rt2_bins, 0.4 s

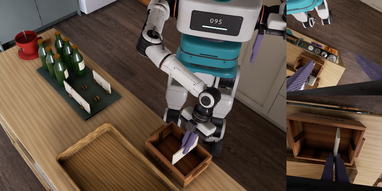R 588 -31 124, 28 -20 -94, 58 81 0, 5. L 389 207 460, 0 0 -100, 0 100 0, 128. Base. Camera 1216 -39 1140, -64 -16 -75, -24 97 0

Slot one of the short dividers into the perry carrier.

0 128 128 124 128 128 128 255 128 128 128 128 128 128 0 128 128 128
